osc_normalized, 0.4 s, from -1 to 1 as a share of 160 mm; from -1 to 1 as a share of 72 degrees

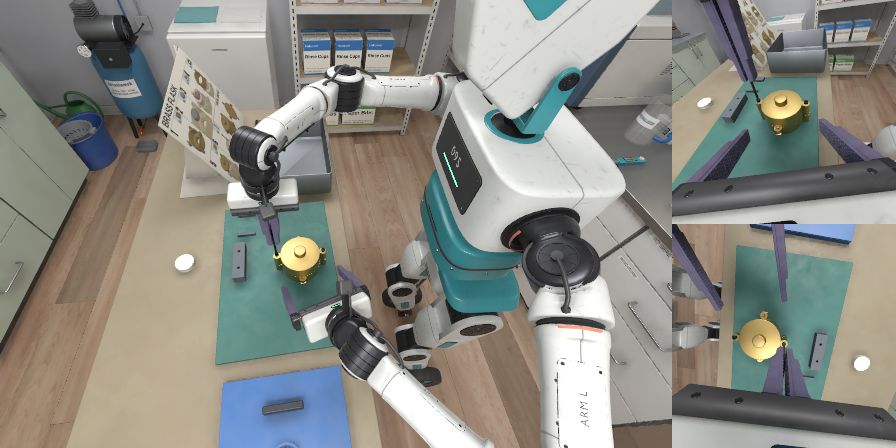R 520 44 1026, 0 0 -100, 100 10 0, 5. L 428 127 966, 30 -76 -57, -93 -36 -1, 128. Base. Camera 419 445 1615, -6 -60 -80, -100 5 4

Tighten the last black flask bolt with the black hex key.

[0.000, 0.007, -0.008, 0.001, -0.001, 0.653, 1.00, 0.000, 0.000, 0.000, 0.000, 0.000, 0.000, -1.00, 0.000, 0.000, 0.000]
